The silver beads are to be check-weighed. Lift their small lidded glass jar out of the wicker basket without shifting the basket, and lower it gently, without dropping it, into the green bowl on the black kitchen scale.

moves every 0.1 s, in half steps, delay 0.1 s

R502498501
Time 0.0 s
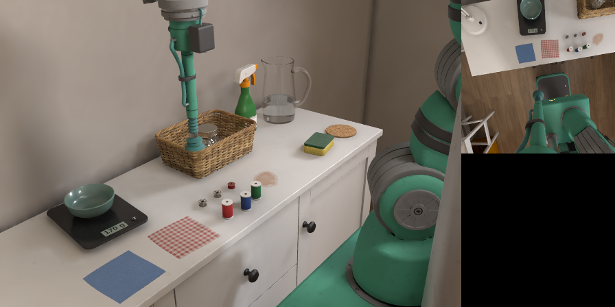C527 R480589422500600500566500575040e576509409

R501500510
R500504523
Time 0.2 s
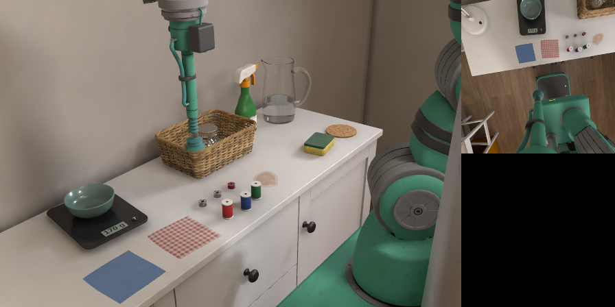C527 R481589423500600500566500575040e576509409

R497508547
R497512571
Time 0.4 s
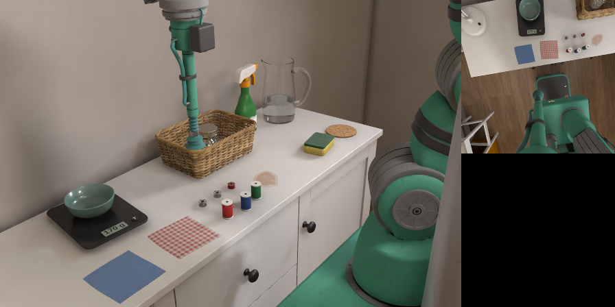C527 R480590426500600500566500575040e575509408

R498516590
R498518601
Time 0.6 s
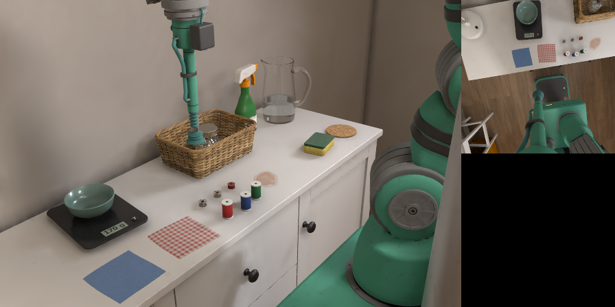C527 R480592435500600499566500575040e573508408

R496520607
R496520607
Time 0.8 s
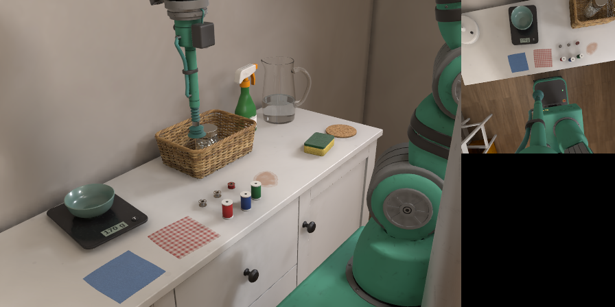C527 R480594446500600499566501575040e569508408

R496522607
R497522606
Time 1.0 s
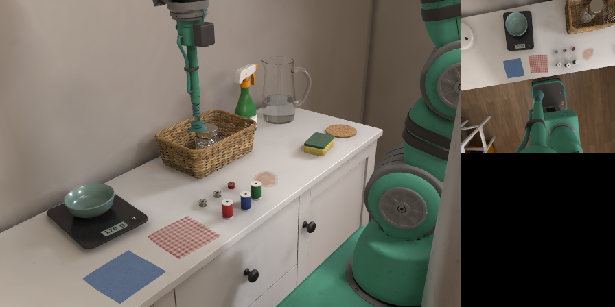C527 R479596458500600499566501575040e563508411

R497522606
R497522606
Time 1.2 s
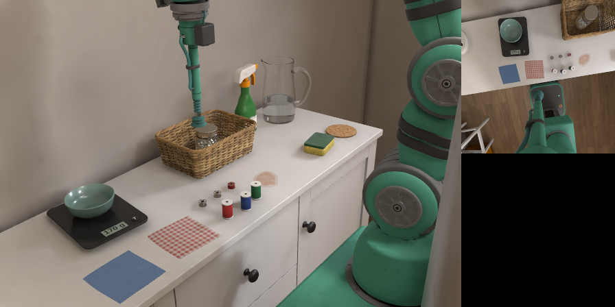C527 R479599470500600499566501575040e558509415

R497522606
R497522606
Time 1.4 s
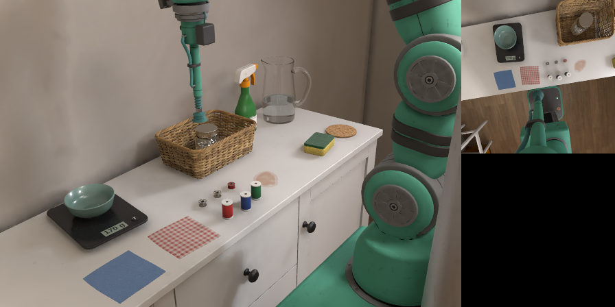C527 R478602482500600499566501575040e552510420

R497524606
R497526606
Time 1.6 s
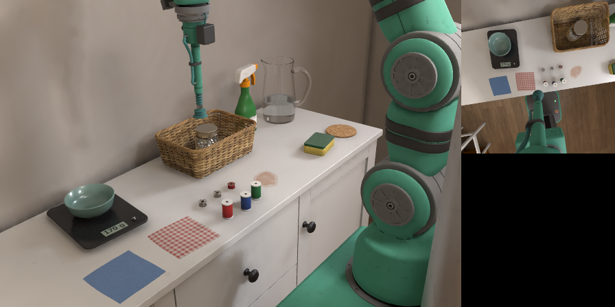C527 R478604493500600499566501575040e547511426

R498526604
R498526604
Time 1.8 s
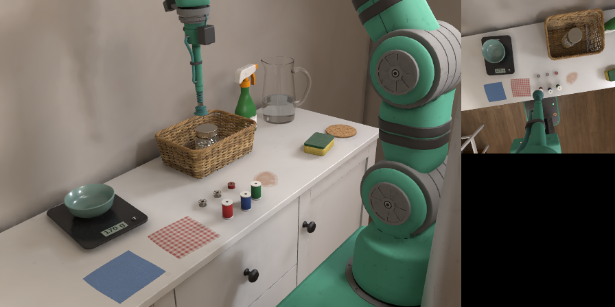C527 R478608508500600499566501575040e540515438

R498528604
R498530604
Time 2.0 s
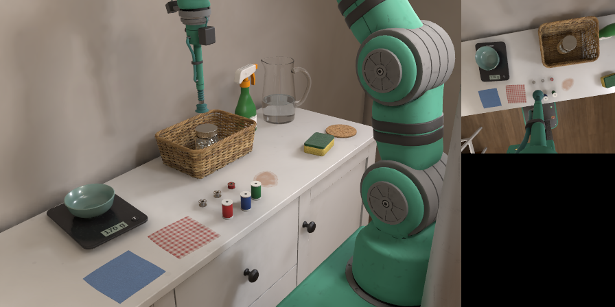C527 R477611520500600499566501575040e536519446

R498530601
R498532601
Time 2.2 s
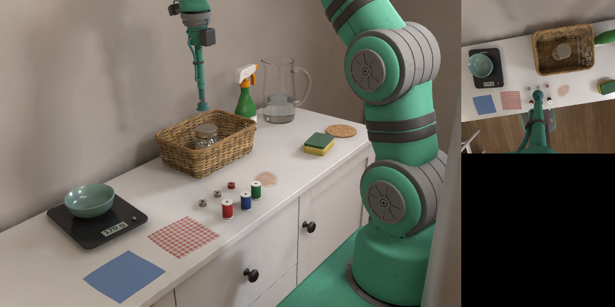C527 R477614528500600499566501575040e534522450

R497532598
R497534594
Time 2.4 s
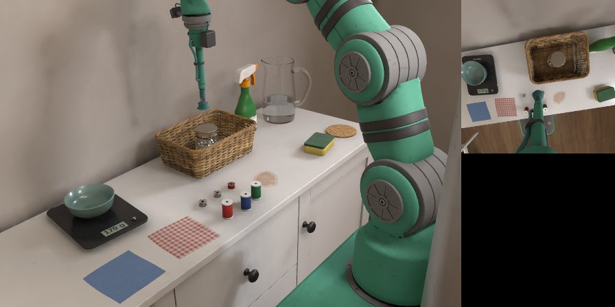C527 R477618540500600499566501575040e531527459

R499534588
R498536581
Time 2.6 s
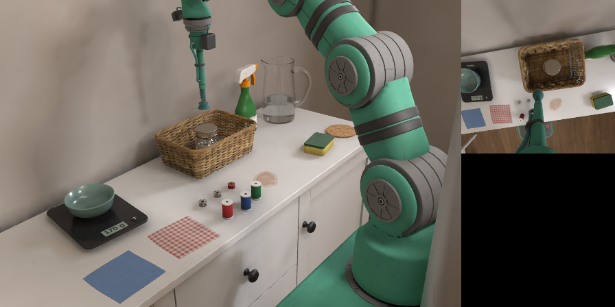C527 R476622550500600499566501575040e528534468

R498536573
R499536567
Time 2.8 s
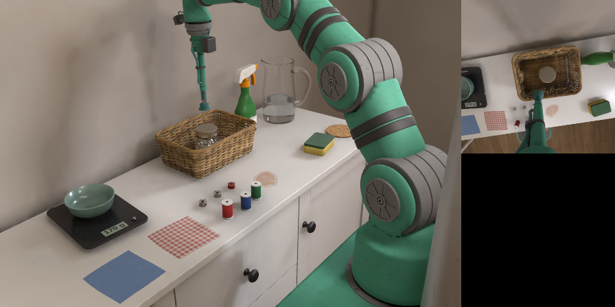C527 R476626559500600499566501575040e525542475

R500538563
R499536553
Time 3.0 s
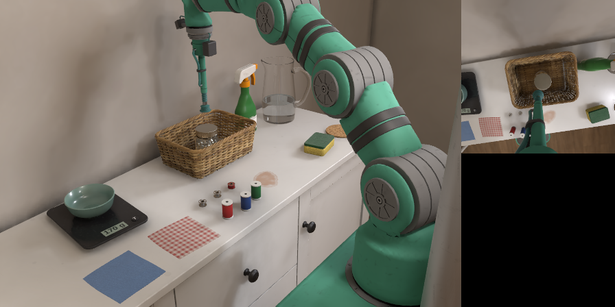C527 R476631566500600499566500575040e524550481

R499530537
R500516519
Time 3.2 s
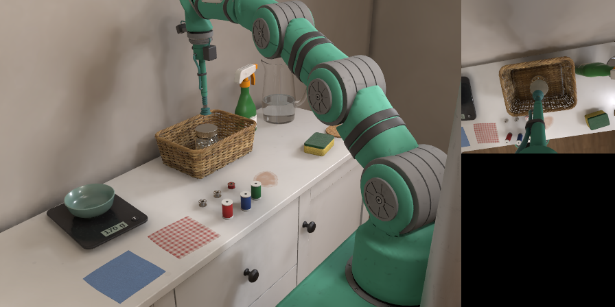C527 R476635572500600499566500575040e522558487

R500504507
hold
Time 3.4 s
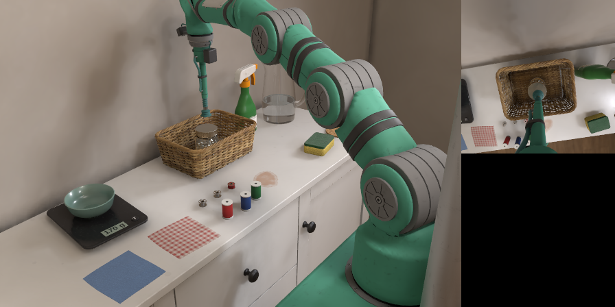C527 R476637573500600500566500575040e522562489

hold
hold
hold
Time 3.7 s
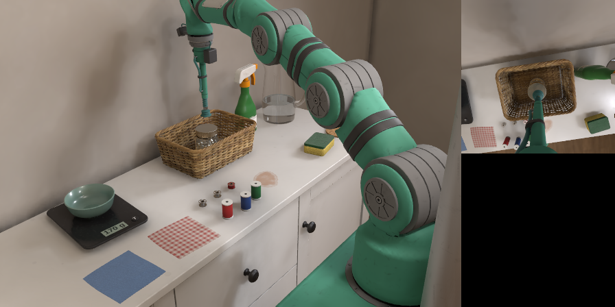C527 R475637573500600500566500575040e522562489

hold
R502494497
hold
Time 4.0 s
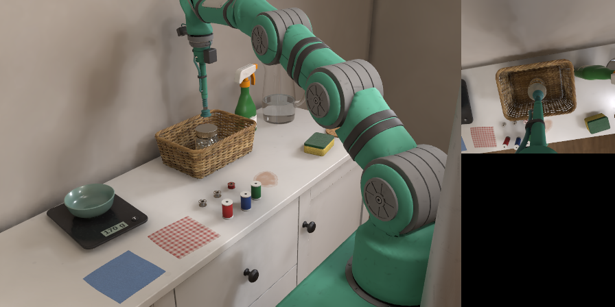C527 R475637573500600500566500575040e522562489

hold
hold
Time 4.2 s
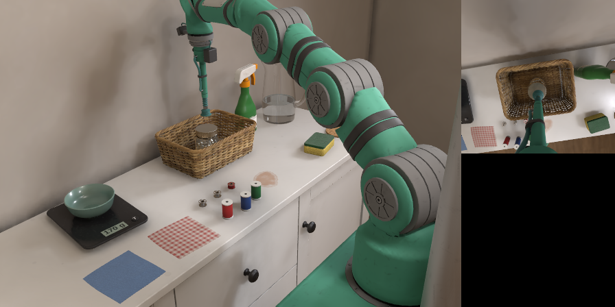C527 R475636573500600500566500575040e522561489

R500506496500500500460
R499516495
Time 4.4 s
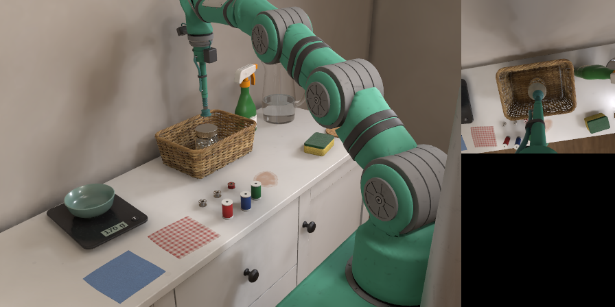C527 R475637573500600500566500575040e522561488

R499528495
R499536497
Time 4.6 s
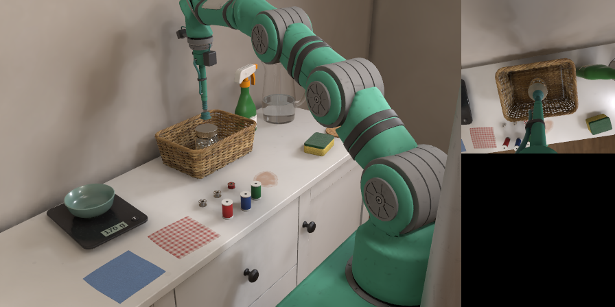C527 R475639573500600500566500575040e522561488

R501532498
R501522498
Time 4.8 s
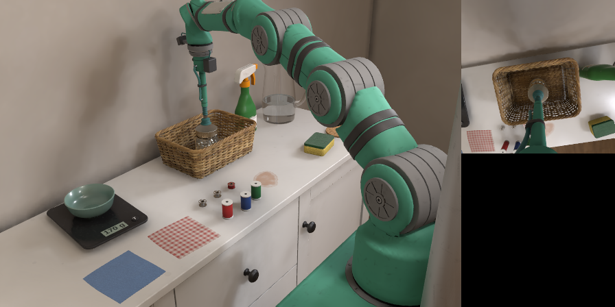C527 R475644572500600500566500575000e521562488

R501514498
R501510498
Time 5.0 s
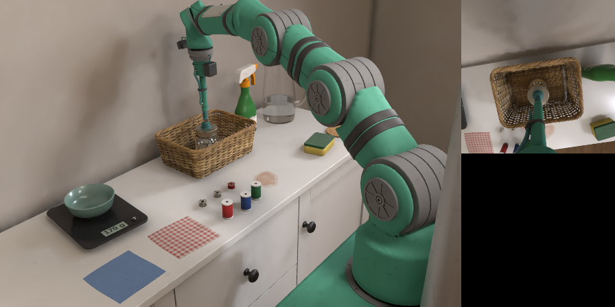C527 R475646572500600500566500575000e521562488

hold
hold
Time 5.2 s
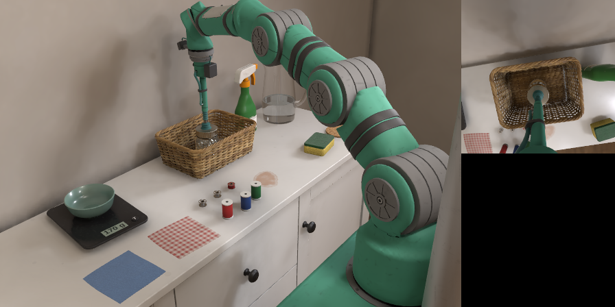C527 R475646572500600500566500575000e521562488

R500496500
R501482498
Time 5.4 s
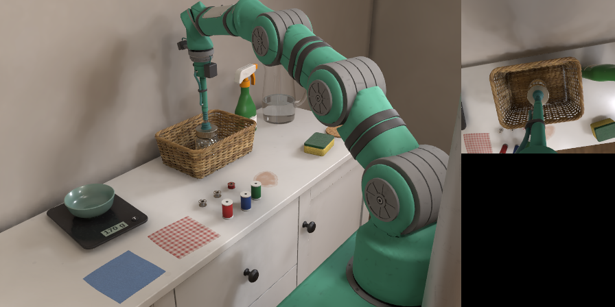C527 R475646572500600500566500575000e521562488

R503456499
R503430499
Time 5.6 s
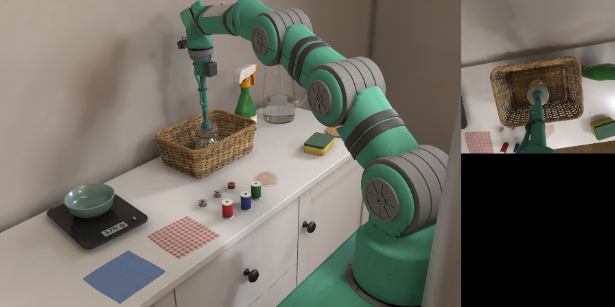C527 R475644572500600500566500575000e521562488

R508410495
R510400492
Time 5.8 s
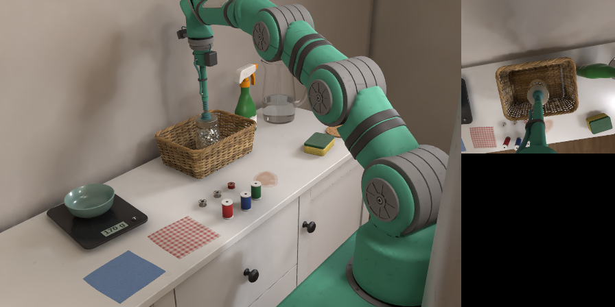C527 R476636572500600500566500575000e522560488

R505404484
R496422479
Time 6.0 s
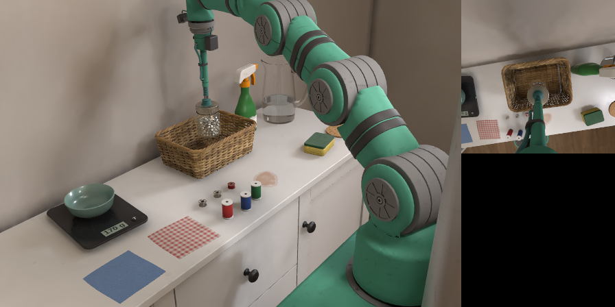C527 R477625570500600500566500575000e523557487

R487448478
R485472482
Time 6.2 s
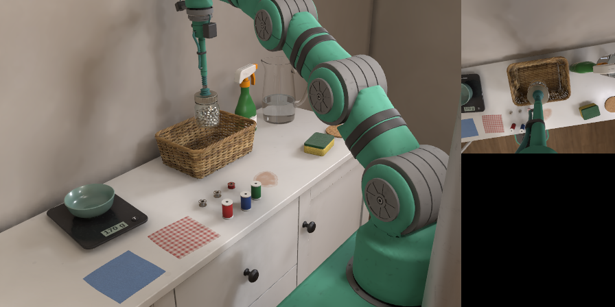C527 R476617568500600500566500575000e523554485

R490490489
hold
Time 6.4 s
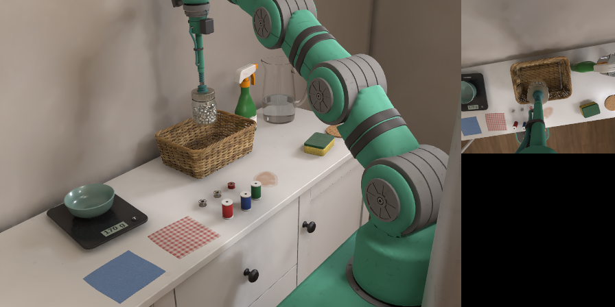C527 R474615566500600500566500575000e522552484

R500500500
hold
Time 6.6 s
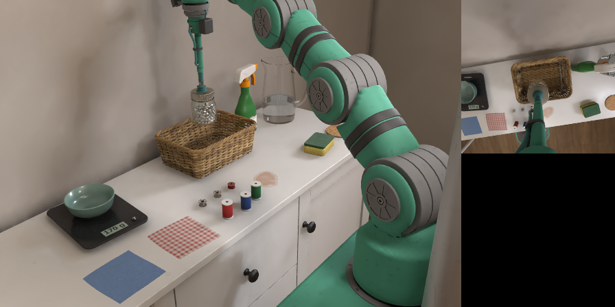C527 R474615566500600500566500575000e522552483

hold
R492498493
R482496483
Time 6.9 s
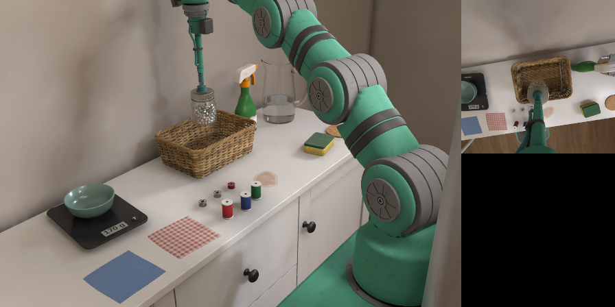C527 R474615566500600500566500575000e522552483

R467494469
R456492457
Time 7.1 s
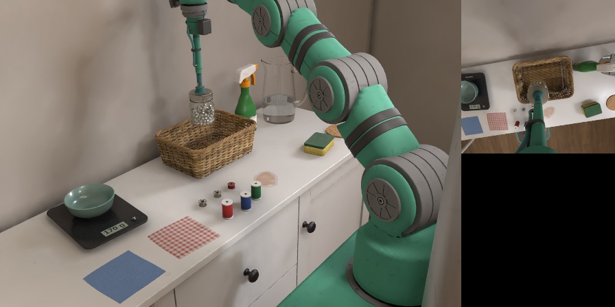C527 R472615563500600500566500575000e521550481

R443494443
R435494433
